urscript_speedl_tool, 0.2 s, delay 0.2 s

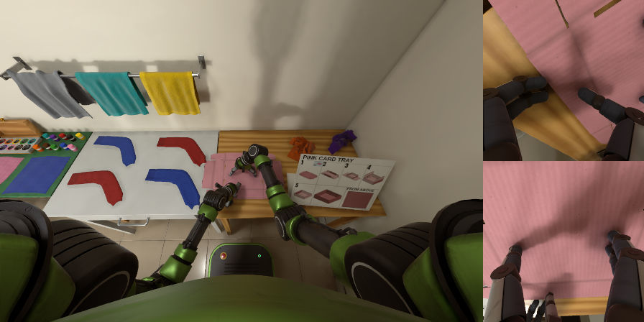R 9 852 453, 0 100 1, 100 0 1, 126, tips 0 -75 146, 12 74 147, -12 73 147. L -44 863 318, 12 98 16, 57 -20 80, 41, tips 0 29 129, 12 -31 131, -12 -28 131. Base. Head 0 57. Camera 869, 0 84 54, 100 0 0

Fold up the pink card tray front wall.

speedl(in_tool([0.000, 0.000, 0.000, 0.00, 0.00, 0.00]), a=5) # right
rq_move(18) # right
set_thumb([0.000, 0.000, 0.000]) # right
set_index([0.000, 0.000, 0.000]) # right
set_middle([0.000, 0.000, 0.000]) # right
speedl(in_tool([0.001, 0.006, -0.020, 0.00, 0.00, 0.00]), a=5) # left
rq_move(180) # left
set_thumb([0.000, 0.000, 0.000]) # left
set_index([0.000, 0.000, 0.000]) # left
set_middle([0.000, 0.000, 0.000]) # left
set_base([0.000, 0.000, 0.00])
set_head([0.00, 0.00])
